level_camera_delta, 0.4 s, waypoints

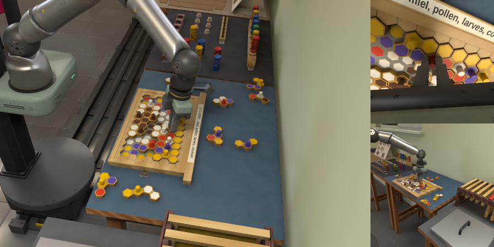R 7 745 817, -13 99 -5, 30 0 -95, 11. Base. Camera 779, 4 67 74, 100 -6 0

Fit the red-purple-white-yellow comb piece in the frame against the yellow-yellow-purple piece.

R500501500500500500515 B500500500
